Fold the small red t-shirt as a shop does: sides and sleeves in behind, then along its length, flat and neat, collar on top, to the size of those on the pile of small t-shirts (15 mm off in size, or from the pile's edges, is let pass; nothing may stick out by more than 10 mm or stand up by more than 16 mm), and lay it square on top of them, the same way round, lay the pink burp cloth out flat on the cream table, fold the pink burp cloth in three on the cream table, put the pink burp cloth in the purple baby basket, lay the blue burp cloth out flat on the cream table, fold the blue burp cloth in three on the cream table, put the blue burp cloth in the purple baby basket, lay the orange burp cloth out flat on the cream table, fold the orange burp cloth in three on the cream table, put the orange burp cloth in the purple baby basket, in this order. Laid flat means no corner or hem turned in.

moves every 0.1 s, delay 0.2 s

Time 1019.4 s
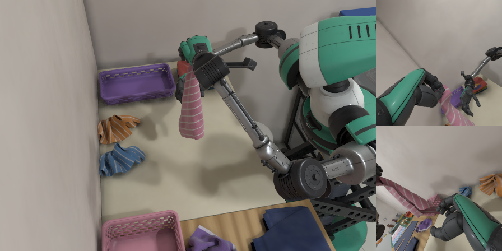C544 R507702497534509406406500466041t515519625i521574626m504575625r488575622l473577609e584699597 L508644465488582556517557420000t515451620i522446625m504445624r488449622l472447609e568672383

hold
hold
hold
hold
hold
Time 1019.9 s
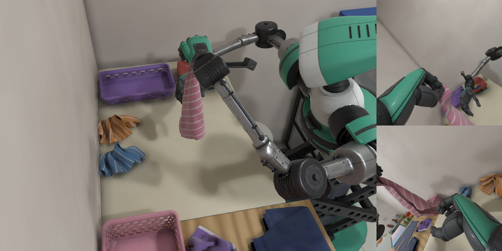C544 R507702497534509406406500466041t515519625i521574626m504575625r488575622l473577609e584699597 L508644465488582556517557420000t515451620i522446625m504445624r488449622l472447609e568672383

hold
hold
hold
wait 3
R503501499498503500500t500501500m500499500
R506502499497506500500i500499500m499500500r500499500l500499500
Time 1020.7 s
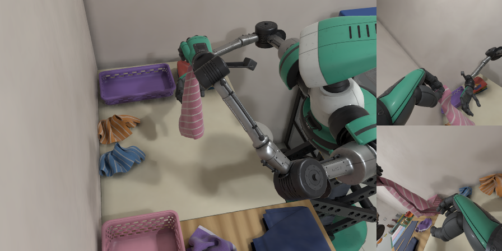C544 R507702497534509406406500466041t515519625i521574626m504575625r488575622l473577609e584699597 L508644465488582556517557420000t515451620i522446625m504445624r488449622l472447609e568672383

R508503499497507499500m500499500
R508501499497507499500t500501500l500499500
R507502498497508500500t500501500i501499500m500498500
R506502497497509500500t500502500i501498500m500498500r500499500l500499500e516520499
R506502495496510499500t500505499i500497500m500499500e516520498
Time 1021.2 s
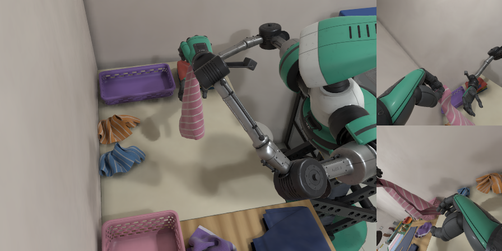C544 R509703497524505403403500476039t515520625i520574626m504574625r488574622l473576609e590702598 L508644465488582556517558420000t515451620i522446625m504445624r488449622l472447609e568672383

R506502494496510499500t500502500i500498500m500499500r500498500l500498500e514518497
R505501493496511500500m500499500
R505502492496512500500t499500500m500498500r500498500l500498500
R505502490496512500500
R504501489495511499500t500501500i500499500l500499500
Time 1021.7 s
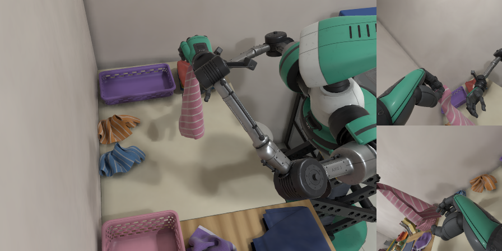C544 R511704494506498400400499494034t515523625i521571626m504572625r488572622l472574609e597711597 L508644465488582556517557420000t515451620i522446625m504445624r488449622l472447609e568672383

R503499488495510500500t500501500m500499500e493498500
R503499487496509501500m500501500r500499500l500499500e488496499
R501498485497508501500t500501500i500499500m500499500e482496498
R499498483497507500500m500501500l500499500
R498498482497506500500t500505499i500497499m500499500
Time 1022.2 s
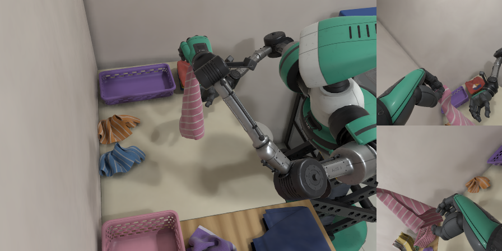C544 R512703488486489402401500514031t515524624i521570626m504570625r488571622l472573609e596711597 L508644465488582556517557420000t515451620i522446625m504445624r488449622l472447609e568672383

R497497483497506501500t500501500i500499500m500498500r500499500l500499500
R497497482497506501500t500503500i500498500m500499500
R498497483498505500500t501506499i500497500m500498500
R499498489499503500500t500499500i500501500m500499500
Ri500502500
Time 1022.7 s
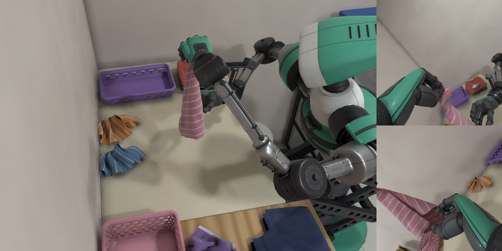C544 R511702479475483405403500526027t515526624i521568625m504569625r488569622l472571609e586718592 L508644465488582556517557420000t515451620i522446625m504445624r488449622l472447609e568672383

Ri500502500
hold
R500500499
R500500496
R499499493t500501500r499499500l500499500
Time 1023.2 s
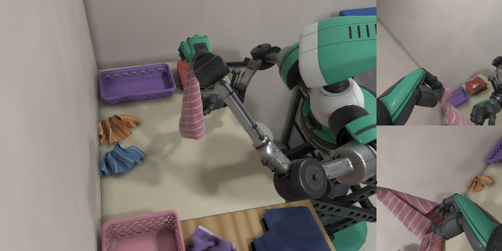C544 R511701476472483405404500528028t515526624i521568625m504568625r488569622l472571609e583721589 L508644465488582556517557420000t515451620i522446625m504445624r488449622l472447609e568672383

R499498490
R499499489t500501500r500499500
R500498488t500504499i500498500m500499500
R501497488t500501500m500498500r500499500l500499500
R502497489t500503500i500499500m500499500
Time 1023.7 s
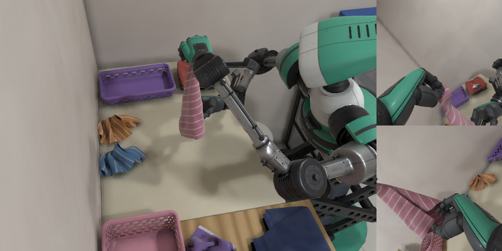C544 R510701471473483405404500528027t515526624i521568625m504568625r487568622l472570609e580725586 L508644465488582556517557420000t515451620i522446625m504445624r488449622l472447609e568672383

R502497490t500500501i500499500m500498500r500498500l500498500
R503496491t500502500i500499500m500499500
R503495492t501507498i500496499m500498499
Rt500499500i500499500m500499500
hold
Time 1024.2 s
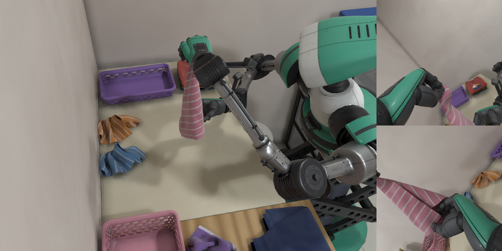C544 R511699466473483405404500528021t515529624i521566625m504566625r488566622l472569609e576729581 L508644465488582556517557420000t515451620i522446625m504445624r488449622l472447609e568672383

Rt499496501m500500501
Rt500500501i500499500r500496500l500496500
Rt500506499i500498500m500499500
Rt500502500i500499500m500498500r500498500l501498500
Rt500505499i500499500r500499500l501499500
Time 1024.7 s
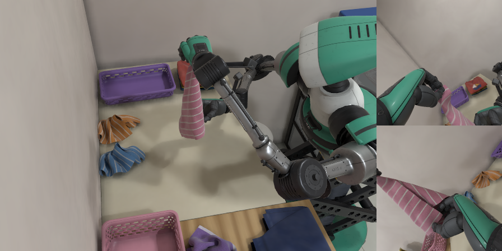C544 R512699465473483405404500528021t515529625i521564625m504565626r488564622l472566609e575729580 L508644465488582556517557420000t515451620i522446625m504445624r488449622l472447609e568672383

Rt501511497i500495499m500497499
Rt500501500i500499500m500499500l500499500
Rt500504499i500497499m500498499r500496500l500495500
Rt499496502i500500501m500499501r500497500l500498500
Rt500499500i500501500m500499500r500496500l500496500
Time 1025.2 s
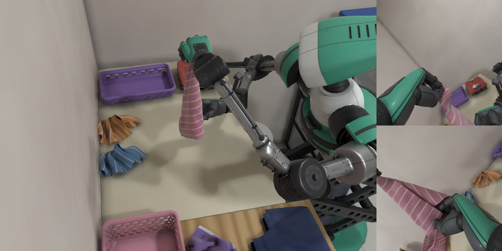C544 R512699465473483405404500528009t516537623i521561625m504562625r488562622l473564609e575729580 L508644465488582556517557420000t515451620i522446625m504445624r488449622l472447609e568672383

Rt501507498i500496499m500497499r500497500l500497500
Rt500499500i500499500m500499500r500500499l500499500
Rt500505499i500497500m500498500r500498500l500498500
Rt501510497i499495499m500497499
Rt500497501i500501500m499500500r500500501l500501500
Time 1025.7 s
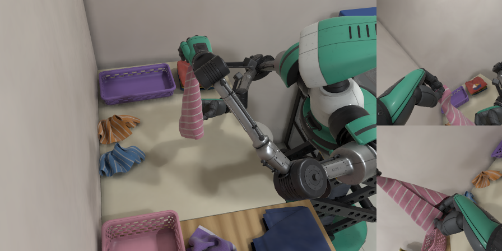C544 R512699465473483405404500528006t516539623i521559625m504560625r488558621l473559609e575729580 L508644465488582556517557420000t515451620i522446625m504445624r488449622l472447609e568672383

Rt500502499i500498499m500498499r500498500l500498500
Rt501510496i500493498m500496499r500498500
Rt502517493i499490497m501495498l500497500
hold
Rm500497499r500499500l500499500
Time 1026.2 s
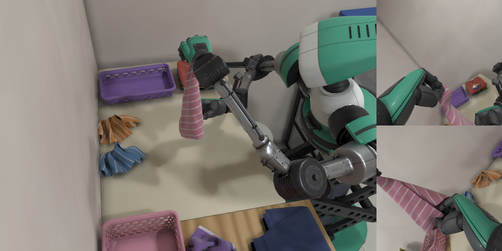C544 R512699465473483405404500528000t516543622i521556624m504556624r488555622l472557609e575729580 L508644465488582556517557420000t515451620i522446625m504445624r488449622l472447609e568672383

Ri500490496
Rt502514494r500499500l500499500
Rm500496499
Rr500499500
Rl500499500
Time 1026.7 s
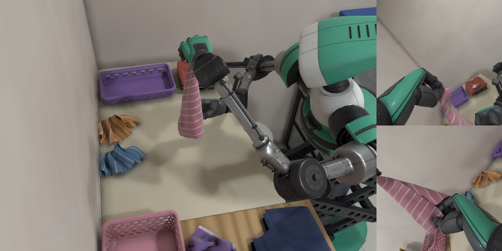C544 R512699465473483405404500528000t516545621i521557625m504555624r488554622l472555609e575729580 L508644465488582556517557420000t515451620i522446625m504445624r488449622l472447609e568672383

Ri499489496
Rt502514494r500499500
hold
hold
hold
hold
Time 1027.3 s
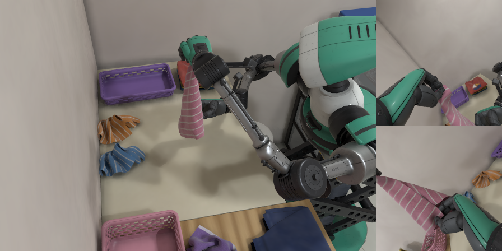C544 R512699465473483405404500528000t516545622i521557625m504554624r488552622l472554609e575729580 L508644465488582556517557420000t515451620i522446625m504445624r488449622l472447609e568672383

hold
hold
hold
hold
hold
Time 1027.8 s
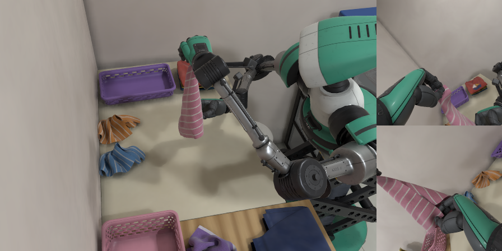C544 R512699465473483405404500528000t516545622i521557625m504554624r488552622l472554609e575729580 L508644465488582556517557420000t515451620i522446625m504445624r488449622l472447609e568672383

hold
hold
hold
hold
R499499502501496500500 L500500499
R497499504502491500500 L500500498500499499500
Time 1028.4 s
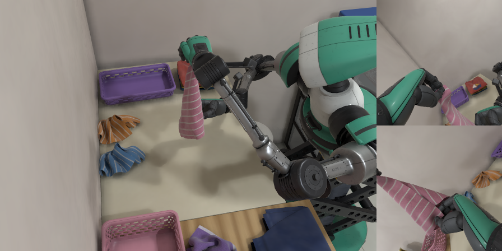C544 R512699465473483405404500528000t516545622i521557625m504554624r488552622l472554609e575729580 L508644465488582556517557420000t515451620i522446625m504445624r488449622l472447609e568672383

R496498506503488500500 L499500498500498499500
R496499507504488500500e499468518 L499501498499498499500
R496498507504488500500e498466516 L499501497499498499500
R495499507504488499500e499471512 L499501496500498499500
R495498507503488499500e499476509 L499501497500498499500
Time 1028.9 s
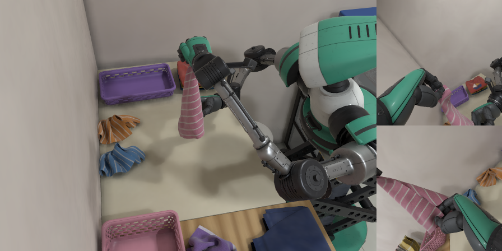C544 R511699467487487402401499513000t516545622i521557625m504554624r488552622l472554609e575719586 L508645465488582556519557420000t515451620i522446625m504445624r488449622l472447609e568672382

R495499507503488500500e499480507 L499502497500498498500
R495499508504487500500 L500501497500498498500
R495499508505487500500 L500501497500498499500
R495498508505487500500 L500502496500498499500
R495498508504488501500e496499498 L499502496500498499500
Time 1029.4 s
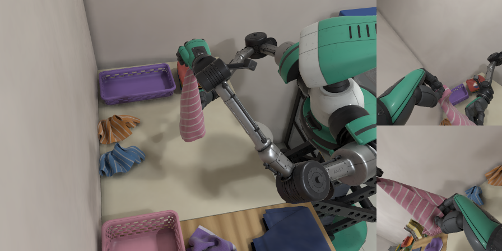C544 R509699470510493401400499490000t516545621i521557625m504554624r488552622l472554609e574707591 L507646463488583555524556421000t515451620i522446625m504445624r488449622l472447609e569672381

R495498509504489501500e496504497 L499503495499497499500
R495498509505489502500e495506496 L499503495499497498500
R495497509506489502500e493506494 L499503495500497498500
R494496509506489502500e491507492 L499502495500498499500
R494496510505488502500 L500504494500498499500
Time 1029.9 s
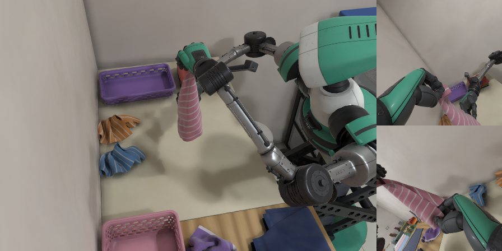C544 R507699475532502405405500468000t516546621i521557625m504554624r488552622l472554609e572707590 L506647461488583554529555422000t515451620i522446625m504445624r488449622l472447609e571673379

R494496510505488503500 L500505494500497498500
R494495510507489504500 L499505494500497498500
R495494509508491504500 L499505494499497498500
R495494510509492506500 L500506494499497498500
R495493510510493507500 L500506494500497499500
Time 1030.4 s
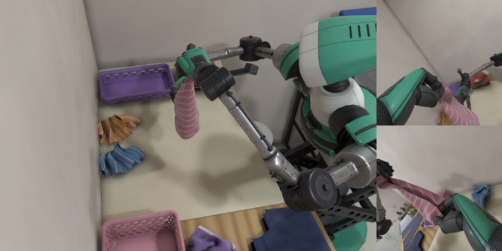C544 R504697480550514415414499449000t516546621i521557625m504554624r488552622l472554609e566709585 L506650458488584553534554423000t515450620i522446625m504445624r488449622l472447609e572674376

R495492511511493508500 L499507493500497499500
R495491510511493508500 L499508493500497498500
R495490510511494508500 L500509494499497498500
R495490509511494508500 L500509495499497498500
R496490509510497509500m501497499 L500509495500497498500
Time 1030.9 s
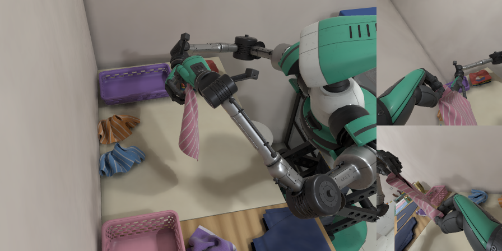C544 R501695486558536427422499438000t516546621i521558625m504554624r488552622l472554609e560705581 L505653454487584552540553425000t515450620i522446625m504445624r488449622l472447609e575676373

R497490509509500510500 L499509495500497498500e506501493
R497490510508502511500 L499509495500497498500
R497490509508502512500i499488496 L500509495500497498500
R497490508508502512500 L499510496500497498500
R497490507508502511500l500499500 L499509496499497499500
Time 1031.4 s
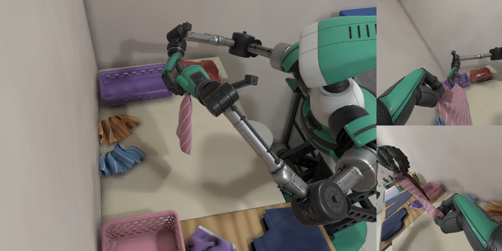C544 R498691491552558437424497435000t516546621i522558625m504554624r488552622l472554609e556700580 L505659451487585551546551427000t515450620i522446625m504445624r488449622l472447609e577677369

R498490507508502510500t501514494r500499500 L499509498499498499500
R498491506509503509500 L499509499500498498500
R498491505509504509500e502488503 L498510499500497498500
R498491504508504509500i498487495m500496498 L498509499500497498500
R498491505508505509500 L499508500500497499500
